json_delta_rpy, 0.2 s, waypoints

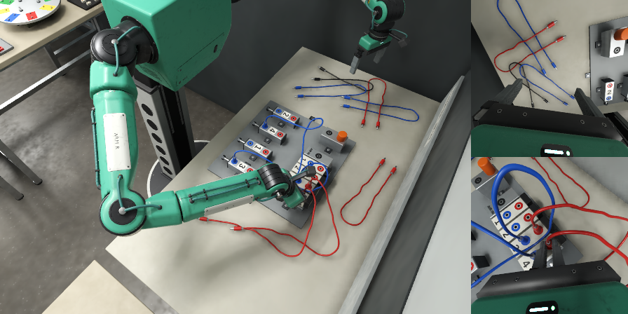R 613 -105 79, 29 51 -81, 86 -51 0, 11. L 556 431 210, -1 0 -100, -39 -92 1, 110. Base. Camera 725 -598 956, -34 46 -82, 81 59 -1

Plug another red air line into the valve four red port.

{"right": {"position": {"x": -0.3, "y": -0.4, "z": 0.9}, "rotation": {"roll": -0.2, "pitch": 0.1, "yaw": 0.0}, "grip": 0.00}, "left": {"position": {"x": 0.1, "y": -0.1, "z": -0.1}, "rotation": {"roll": 0.1, "pitch": 0.0, "yaw": 0.0}}, "base": {"forward": -0.1, "left": 0.0, "turn_left": 0.0}}
